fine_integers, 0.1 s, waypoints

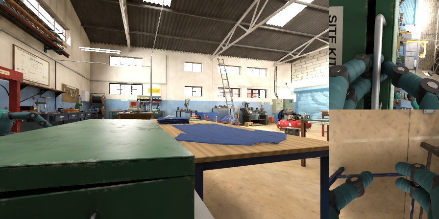R 242 -480 39, 1 0 -100, 0 100 0, 29, tips 0 -23 145, 12 22 147, -12 23 146. L 658 288 138, 30 -94 -18, 0 -19 98, 0, tips 0 6 144, 12 -9 147, -12 -2 146. Base. Head -12 0. Camera 181 -19 204, 98 -21 0, -21 -98 0
24165,-48046,3919,-71,31317,-15,2875,0,-2346,14533,1152,2226,14680,-1151,2253,14643,65807,28837,13838,17469,2255,2707,0,0,608,14393,1151,-890,14670,-1152,-208,14629,0,0,0,-2107,1

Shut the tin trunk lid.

24276,-48005,3986,-74,31316,-18,2857,0,-2295,14556,1152,2255,14686,-1151,2218,14649,65840,28984,13739,17619,2250,2768,0,0,605,14337,1151,-693,14554,-1151,86,14513,16,-30,0,-2065,67
